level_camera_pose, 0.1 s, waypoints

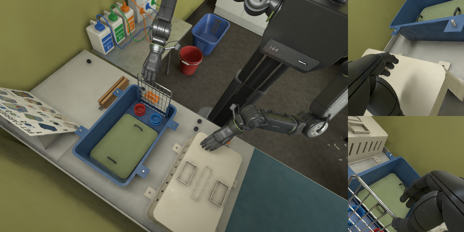R -12 616 491, -1 99 -13, -32 -13 -94, 25, tips 12 20 105, 18 59 105, 3 58 105, -11 59 102, -23 61 91. L 273 710 252, -1 100 2, 87 0 49, 81, tips 11 29 91, 18 -109 91, 4 -109 93, -11 -101 94, -25 -90 83. Base. Camera 903, 11 89 45, 99 -12 0
R497654373499599487468487406025t500500500i500500500m500500500r500500500l500500500 L568677313499600502587500549081t500500500i500500500m500500500r500500500l500500500 B500500500

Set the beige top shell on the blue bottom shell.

R497654373499599487468487406026t500499500i501499500m501500500 Lt501502498m500499499r501491494l499485487 B500501500
